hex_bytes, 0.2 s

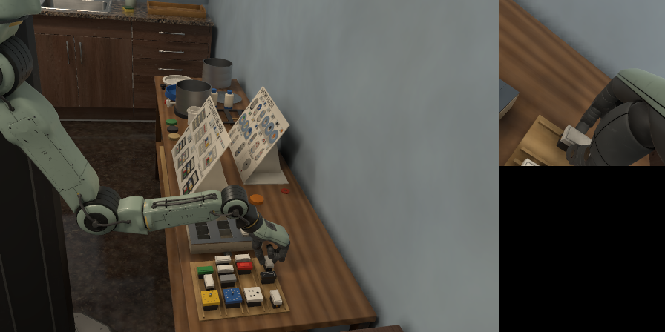R 159 874 994, 3 100 0, 97 -3 23, 5, tips 20 40 148, 21 75 150, 8 52 84, -13 48 74. Base. Camera 927, 6 49 87, 99 -12 0

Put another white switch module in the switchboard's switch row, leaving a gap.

8278026AA7F980771EFFF8008008008067F47F88018067E180080D7DF800800800
